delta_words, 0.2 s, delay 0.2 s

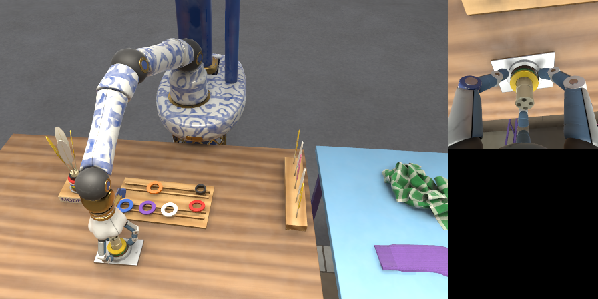R -288 847 513, 0 100 0, 74 0 -67, 58, tips 0 -37 147, 33 18 146, -32 18 147. Base. Camera 885, 0 69 72, 100 -1 0

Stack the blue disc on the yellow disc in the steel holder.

R left 1 up 21 open 1t500499500i500500500m499501500 B500500500
